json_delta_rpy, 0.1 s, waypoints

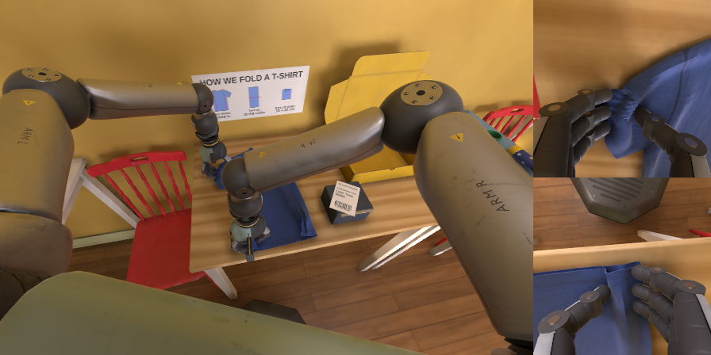R 346 111 19, -1 1 -100, -38 93 1, 24, tips 0 -22 145, 23 20 146, 0 19 146, -23 20 146. L 589 298 19, 0 0 -100, 37 -93 0, 26, tips 0 23 145, 23 -20 146, 0 -21 146, -23 -21 146. Base. Head 11 52. Camera 128 17 624, 61 12 -79, 20 -98 0

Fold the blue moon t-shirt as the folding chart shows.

{"right": {"position": {"x": 0.2, "y": -1.3, "z": -1.8}, "rotation": {"roll": -0.7, "pitch": -0.1, "yaw": 0.1}, "grip": 0.13, "thumb": {"thumb_x": 0.0, "thumb_y": 4.0, "thumb_z": 0.0}, "index": {"index_x": 0.0, "index_y": -3.1, "index_z": 0.1}, "middle": {"middle_x": 0.0, "middle_y": -5.0, "middle_z": 0.0}, "ring": {"ring_x": 0.0, "ring_y": -3.2, "ring_z": 0.0}}, "left": {"position": {"x": -0.8, "y": -0.3, "z": -2.0}, "grip": 0.15, "thumb": {"thumb_x": 0.0, "thumb_y": -3.1, "thumb_z": 0.0}, "index": {"index_x": 0.0, "index_y": 4.0, "index_z": 0.0}, "middle": {"middle_x": 0.0, "middle_y": 4.0, "middle_z": 0.0}, "ring": {"ring_x": 0.0, "ring_y": 4.0, "ring_z": 0.0}}, "base": {"forward": 0.0, "left": -0.1, "turn_left": 0.0}, "head": {"pan": -0.2, "tilt": 0.0}}
